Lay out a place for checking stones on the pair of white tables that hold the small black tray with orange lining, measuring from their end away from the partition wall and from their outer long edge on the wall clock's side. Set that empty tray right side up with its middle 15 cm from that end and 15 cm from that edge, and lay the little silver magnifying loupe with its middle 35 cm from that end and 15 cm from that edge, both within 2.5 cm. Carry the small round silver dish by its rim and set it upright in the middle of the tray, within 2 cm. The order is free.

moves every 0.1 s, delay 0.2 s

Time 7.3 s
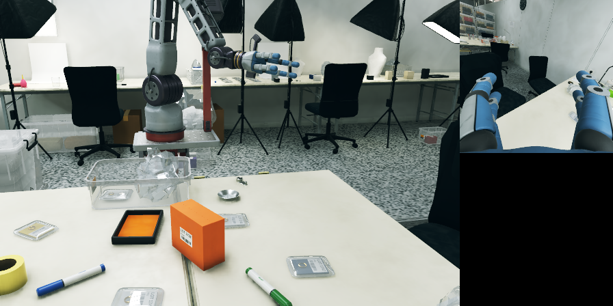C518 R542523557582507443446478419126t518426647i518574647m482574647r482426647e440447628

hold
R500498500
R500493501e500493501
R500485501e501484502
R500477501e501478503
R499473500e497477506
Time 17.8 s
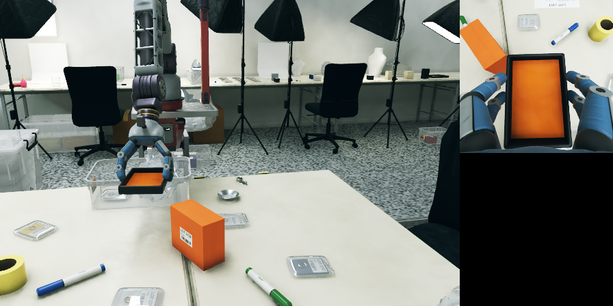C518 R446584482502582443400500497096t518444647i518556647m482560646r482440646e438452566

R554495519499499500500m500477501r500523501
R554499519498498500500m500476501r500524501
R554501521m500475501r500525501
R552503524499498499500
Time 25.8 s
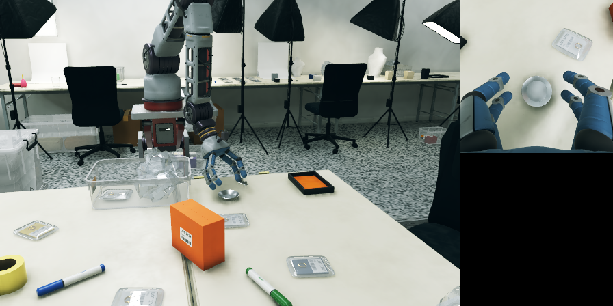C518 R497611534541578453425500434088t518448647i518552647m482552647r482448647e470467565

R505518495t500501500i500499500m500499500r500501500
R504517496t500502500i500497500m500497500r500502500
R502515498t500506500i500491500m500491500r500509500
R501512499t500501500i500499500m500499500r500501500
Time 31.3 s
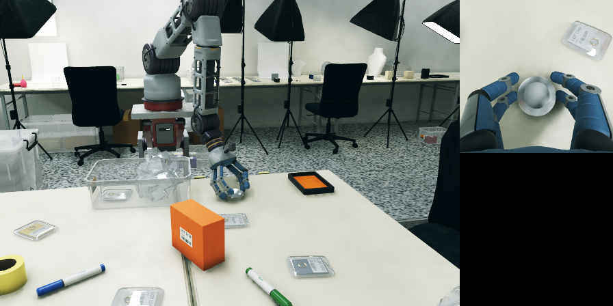C518 R502620533541578453425500434058t518462646i518536647m482542647r482458647e477476563

hold
R501496500r500505500
R501488500m500495500
R500480500
R499476500m500494500r500506500
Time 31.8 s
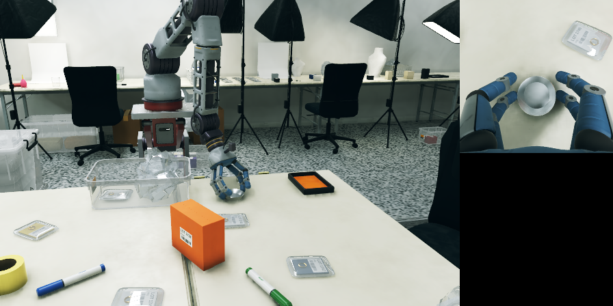C518 R503619533541578453425500434063t518461646i518540647m482542647r482458647e477476563

R500480500
R500490500m500493500
Rr500507499
hold
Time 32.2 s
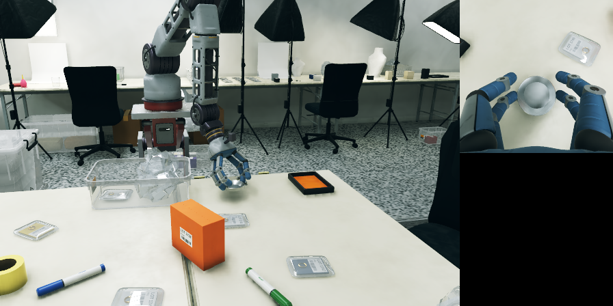C518 R503610533541578453425500434063t518461646i518540647m482542647r482459647e474467568

Rm500493499r500508499
R507497503500498500500m500492499
R519493507500496500500
R532491512500492500500m500491499
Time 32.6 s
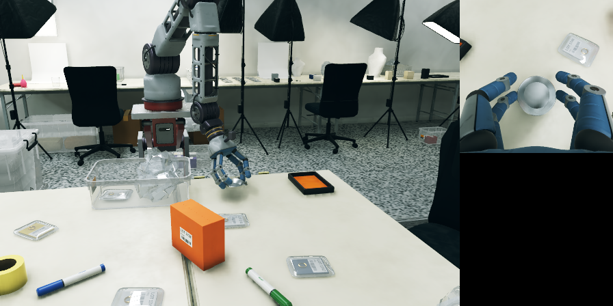C518 R503610533541578453425500434063t518461646i518540647m482541647r482459647e474467568

R542493516500488500500r500508499
R549495518500484500500r500509499
R551497520500482500500m500491499
R550498519500481499500m500490499
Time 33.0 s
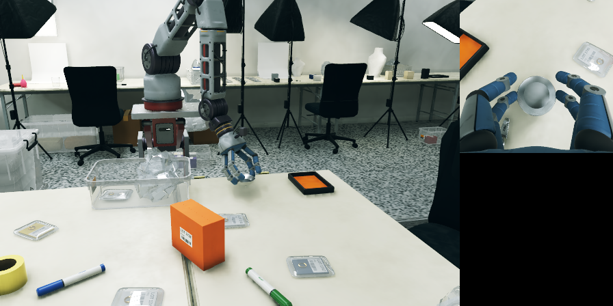C518 R517607539546578459434500425063t518461646i518540646m482541647r482459647e482464575

R548499519501480499500r500510499
R548500519501480500500
R549500519500481500500
R549501519500481500500m500489499r500511499
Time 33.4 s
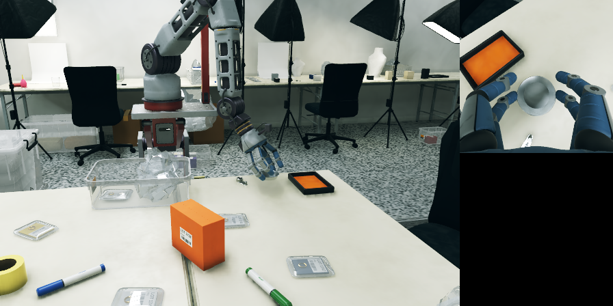C518 R538607547556578473457500410063t518461646i518540646m482541647r482459646e489466580

R549503519500482499500
R547506518500484500500
R543509517500487500500r500512499
R534513513500491500500m500488499
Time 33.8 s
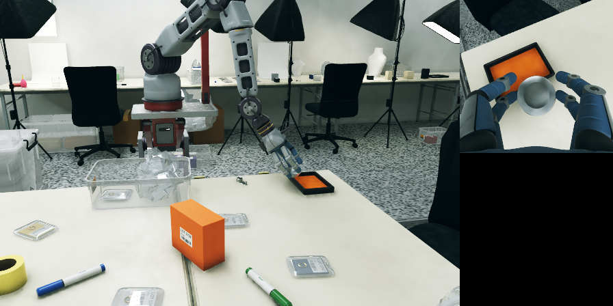C518 R558608555561578488481500402063t518461646i518540646m482541647r482459646e497470584

R524518509
R514521506r500512499
R507519503m500487499
R502512501t500496500i500504500m500491499r500508500
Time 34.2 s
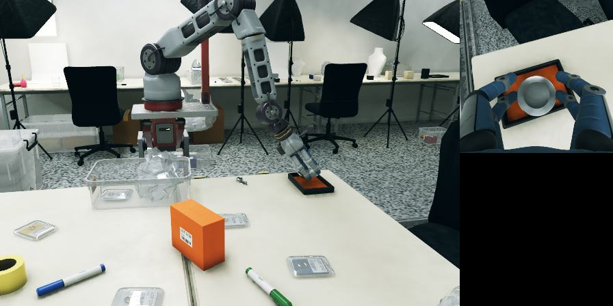C518 R571614560562579495492500400063t518461646i518540646m482541647r482459647e504478586

R500506500t500492500i500507500m500496500r500504500
Rt500491500i500509500m500499500r500501500
Ri500506500m500501500r500501500
Rm500502500r500499500
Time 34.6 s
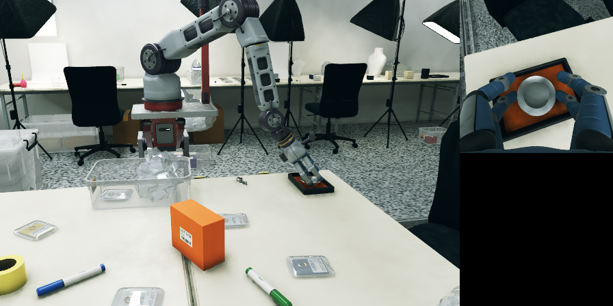C518 R572618561562578495492500400072t518455646i518544647m482541647r482458647e505481586

Rm500503500r500498500
Rm500503500r500497500
Rm500504500r500496500
Rm500504500r500495500
hold
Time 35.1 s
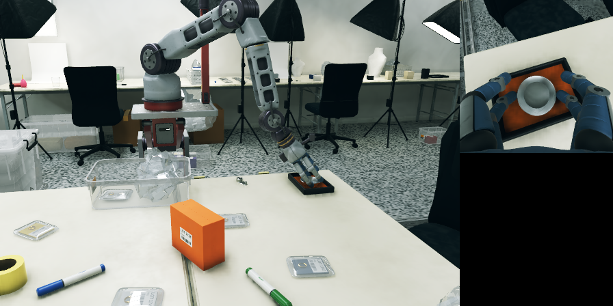C518 R572618561562578494492500400081t518451646i518548647m482545647r482456647e505481586

Rm500502500
hold
R500499500
hold
R500499500
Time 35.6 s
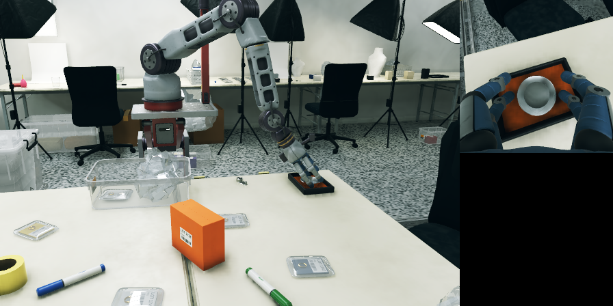C518 R572618561562578494492500400081t518451646i518548647m482548647r482452647e505481586

hold
hold
R499487500t500504500i500497500m500497500r500503500
R495474500500499500500i500496500m500496500r500504500
R485464501500496499500t500507500i500490500m500491500r500509500
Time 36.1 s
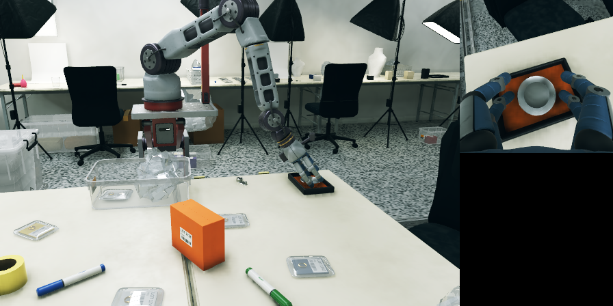C518 R572616561562578495492500400080t518452646i518548647m482548647r482452647e505480586

R473466501501492499500t500501500i500498500m500499500r500501500
R460473502501489498500t500502500i500496500m500496500r500504500
R452484503501486498500t500499500i500503500m500503500r500498500
R447493504501483498500m500502500
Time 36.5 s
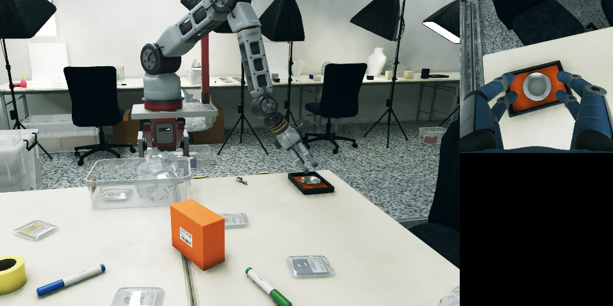C518 R562603561563577501501500400070t518456646i518542647m482543647r482457647e495467585

R447497504501482498500t500499500
R446501504501482498500
R447503504501482498500
R447506503501482498500
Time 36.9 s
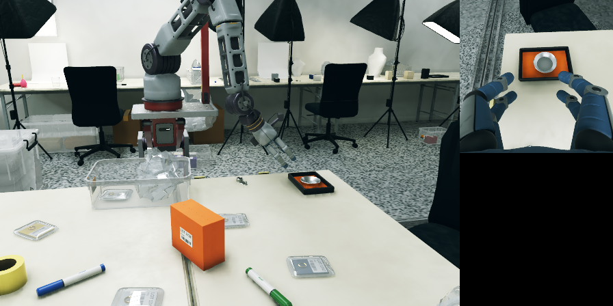C518 R540601564564575516525500403072t518456646i518544647m482544647r482456647e482463576

R450509503501483498500
R454513503501486498500
R461515502501488499500
R468516502501491500500
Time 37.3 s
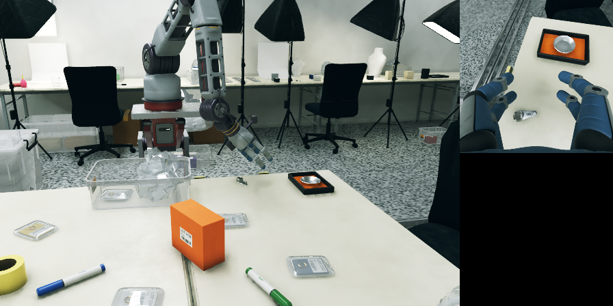C518 R519604566560573531546500411072t518456646i518544647m482544647r482456647e471466566

R476515501501494500500
R486510501
R495505500500499500500
hold
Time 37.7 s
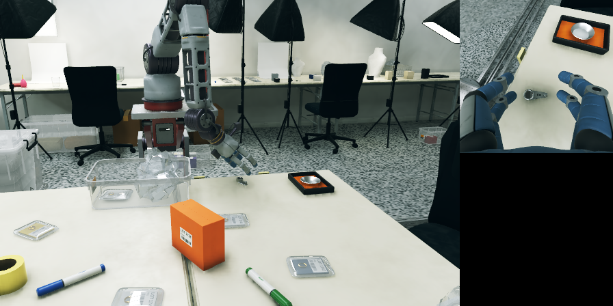C518 R509610566558572538554500416072t518456646i518544647m482544647r482456647e465472560

hold
hold
R503507502
R505514504
R505518504
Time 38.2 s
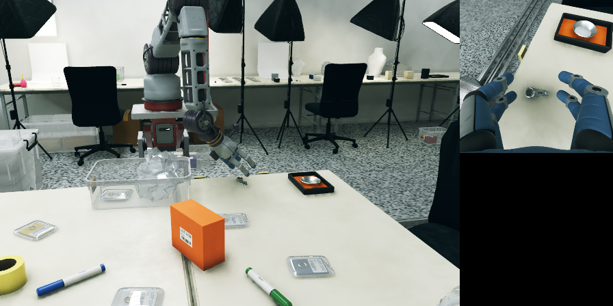C518 R509610566558573537554500416072t518456646i518544647m482544647r482456647e466473559

R504517502t500502500i500498500m500498500r500501500
R503515501t500503500i500497500m500497500r500503500
R501512501t500508499i500489499m500489499r500511499
R500507501t500501500i500499500m500499500r500501500
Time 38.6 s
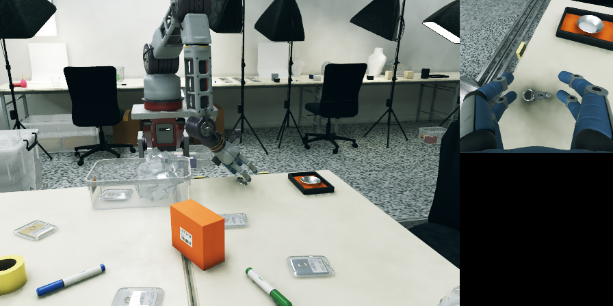C518 R511617568558573538554500416072t518456646i518544647m482544647r482456647e468478558

Rr500499500
hold
Rt500502500i500497500m500497500r500503500
Rt500507500i500493500m500493500r500506500
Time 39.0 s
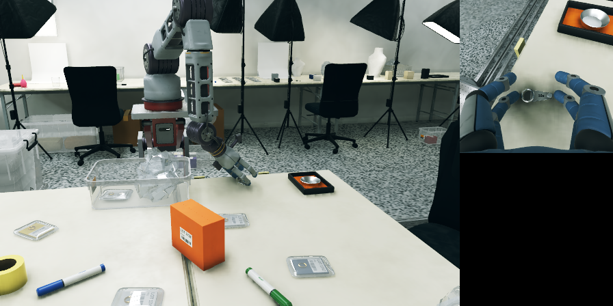C518 R511620568558573537554500416066t518459646i518541647m482541647r482459647e469481557

Rt500510500i500490500m500490500r500505500
Rt500505500i500495500m500495500r500505500
Rt500504500i500495500m500499500r500501500
Rt500503500i500495499m500494499r500507499
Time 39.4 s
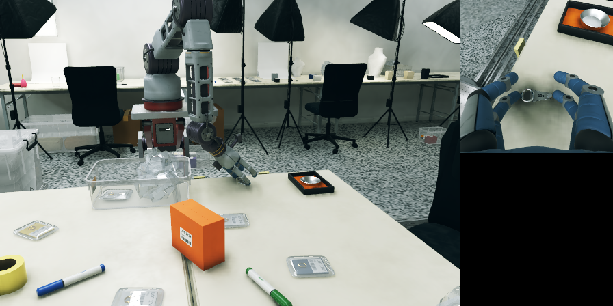C518 R511620568558573537554500416052t518466646i518534647m482535647r482463647e469481557

Rt500509498i500486497m500484497r500516497
Rt500514496i500479494m500475493r500525494
R500498500t500511497i500484495m500477494r500523494
R500491500t500494502i500510503m500497500r500505500
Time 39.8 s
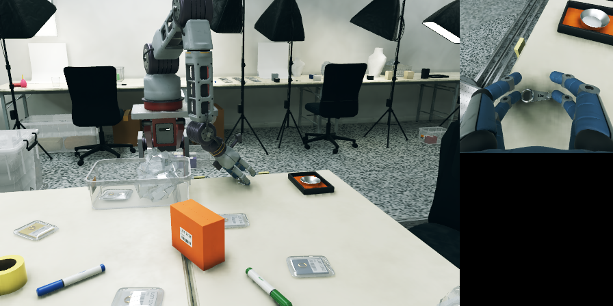C518 R511620568558573537554500416041t518470646i518528646m482534647r482465647e469481557

R500483500m500497500r500506500
R500476500i500515504m500496500
R500476500m500494500r500508500
R500484500m500493499r500509499
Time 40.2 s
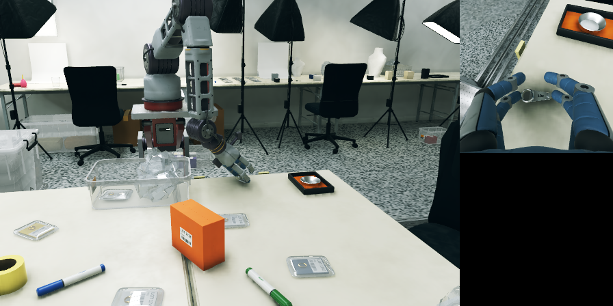C518 R511615568558573537554500416040t518471646i518527646m482535647r482465647e468475559

R500494500m500492499r500509499
Rm500491499r500509499
Rm500490499r500510499
R502500498500501500500m500489498r500511498
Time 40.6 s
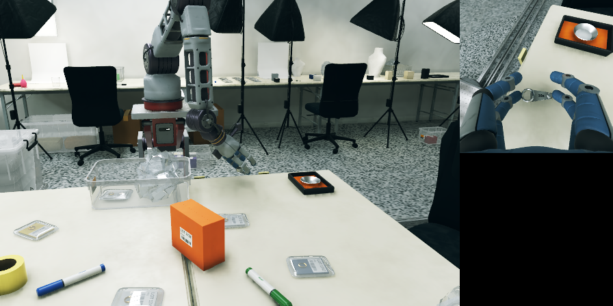C518 R511610568558573537554500416045t518470647i518531647m482535647r482466647e467471561

R511500491500503500500m500488498
R523499482500505500500m500487498r500512498
R534499474500509500500
R540499468500513500500m500486497r500513497
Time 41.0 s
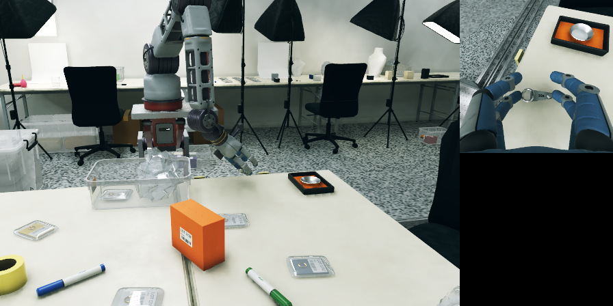C518 R515610564559573535551500414045t518470647i518531647m482535647r482466647e469472561

R544499465500517500500m500485497
R545499464499519500500m500484497r500514497
R545498465499520500500r500515497
R544498465499520500500m500483496
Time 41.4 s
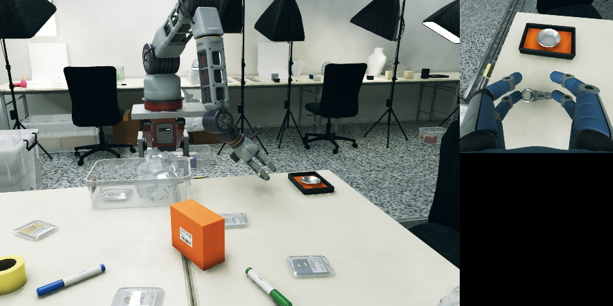C518 R533609550565573522532501405045t518470647i518531647m482535647r482466647e476474564

R543498465500520500500r500516497
R543499465500520500500m500482496r500517496
R543500465499521500500m500481496
R544501465499521500500r500518496
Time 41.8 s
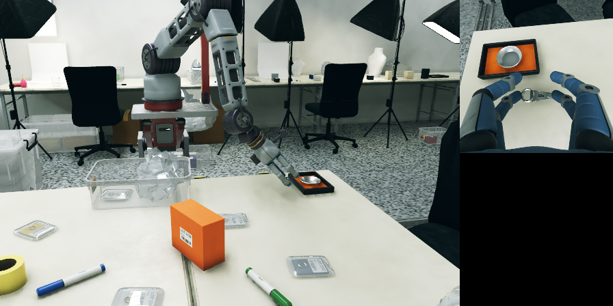C518 R551608535568573504505501400045t518470647i518531647m482534647r482466647e484478567

R544502464499519500500m500480496
R544503464499517500500m500480495r500519495
R540506467499514500500m500479495r500520495
R535510472499511500500
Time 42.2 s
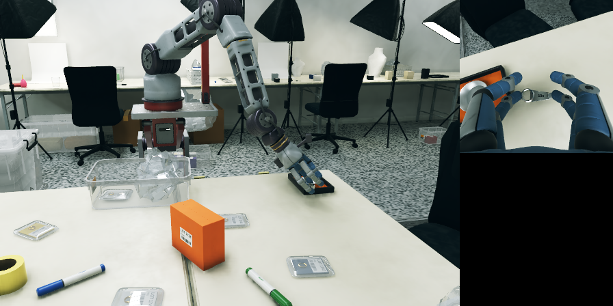C518 R569609521567573486479500402045t518470647i518531647m482534647r482466647e492485570

R525516479499507500500m500478495r500521495
R517521486499504500500m500477494
R508521492r500522495
R503518496t500497500i500503500m500478494r500520495
